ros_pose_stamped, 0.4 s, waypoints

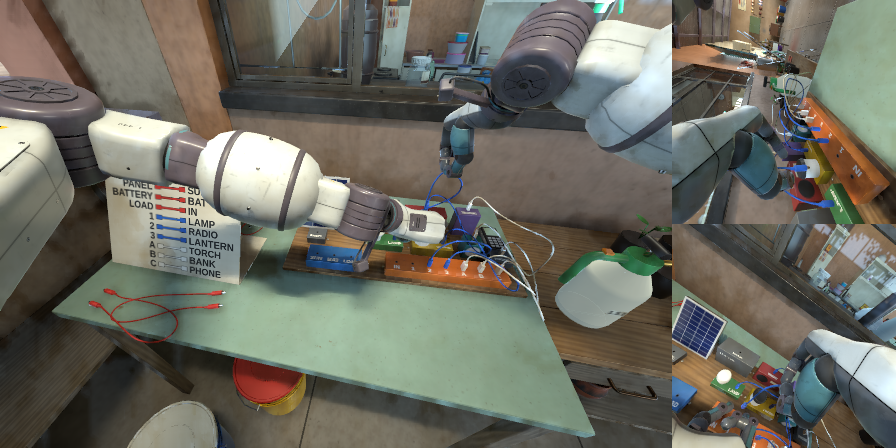R 731 -163 321, 0 0 -100, 100 0 0, 0, tips 24 49 134, 28 65 136, 9 56 79. L 701 -126 170, 72 -12 -68, 6 99 -11, 12, tips 21 -35 153, 24 -81 155, 9 -54 93. Base. Camera 229 12 586, 75 10 -66, 14 -99 0
right_pose: {position: {x: 0.7308, y: -0.1628, z: 0.3207}, orientation: {x: 0.707, y: 0.707, z: -0.001, w: 0.001}}
right_gripper: {position: 0.0000}
right_thumb: {thumb_x: 0.0237, thumb_y: 0.0491, thumb_z: 0.1343}
right_index: {index_x: 0.0278, index_y: 0.0652, index_z: 0.1359}
right_middle: {middle_x: 0.0088, middle_y: 0.0558, middle_z: 0.0793}
left_pose: {position: {x: 0.7006, y: -0.1262, z: 0.1703}, orientation: {x: 0.006, y: 0.918, z: -0.061, w: 0.393}}
left_gripper: {position: 0.0119}
left_thumb: {thumb_x: 0.0207, thumb_y: -0.0353, thumb_z: 0.1525}
left_index: {index_x: 0.0238, index_y: -0.0811, index_z: 0.1553}
left_middle: {middle_x: 0.0086, middle_y: -0.0542, middle_z: 0.0927}
base: {forward: 0.0000, left: 0.0000, turn_left: 0.000}

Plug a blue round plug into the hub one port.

right_pose: {position: {x: 0.7314, y: -0.1622, z: 0.3209}, orientation: {x: 0.707, y: 0.708, z: 0.001, w: 0.002}}
right_gripper: {position: 0.0009}
right_thumb: {thumb_x: 0.0244, thumb_y: 0.0542, thumb_z: 0.1318}
right_index: {index_x: 0.0284, index_y: 0.0604, index_z: 0.1333}
right_middle: {middle_x: 0.0088, middle_y: 0.0545, middle_z: 0.0804}
left_pose: {position: {x: 0.7003, y: -0.1259, z: 0.1716}, orientation: {x: 0.006, y: 0.918, z: -0.060, w: 0.393}}
left_gripper: {position: 0.0129}
left_thumb: {thumb_x: 0.0208, thumb_y: -0.0347, thumb_z: 0.1525}
left_index: {index_x: 0.0229, index_y: -0.0812, index_z: 0.1552}
left_middle: {middle_x: 0.0086, middle_y: -0.0543, middle_z: 0.0934}
base: {forward: 0.0001, left: 0.0000, turn_left: 0.000}
